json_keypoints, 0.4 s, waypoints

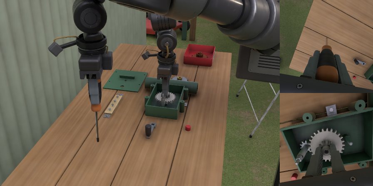R 393 -72 71, 0 0 -100, 9 -100 0, 17. L 451 391 293, 0 0 -100, 30 -95 0, 29. Base. Camera 98 1060 721, 29 -82 -49, -94 -33 -1
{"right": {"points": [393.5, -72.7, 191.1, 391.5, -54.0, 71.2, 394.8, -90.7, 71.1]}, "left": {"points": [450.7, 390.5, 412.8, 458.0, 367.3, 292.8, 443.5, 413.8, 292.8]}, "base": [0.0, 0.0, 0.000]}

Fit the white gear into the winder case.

{"right": {"points": [393.6, -72.3, 176.7, 392.5, -62.4, 56.7, 394.2, -82.3, 56.7]}, "left": {"points": [450.8, 389.5, 413.2, 453.7, 380.5, 293.1, 447.7, 399.9, 293.3]}, "base": [-0.2, 0.0, 0.001]}
